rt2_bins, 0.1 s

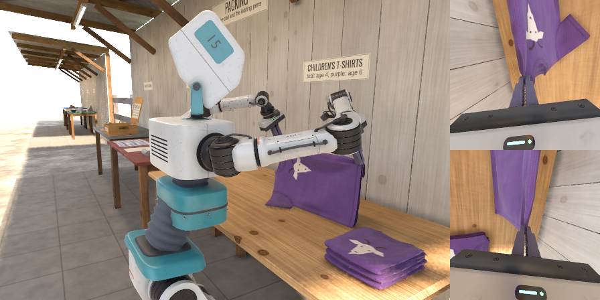R 636 -227 264, 49 0 -87, 87 0 49, 4. L 635 220 263, 49 1 -87, -87 0 -49, 4. Base. Camera -371 -959 506, 49 85 -18, 87 -50 0

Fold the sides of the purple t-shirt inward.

0 129 129 135 128 122 128 250 129 129 135 128 123 128 251 128 128 128
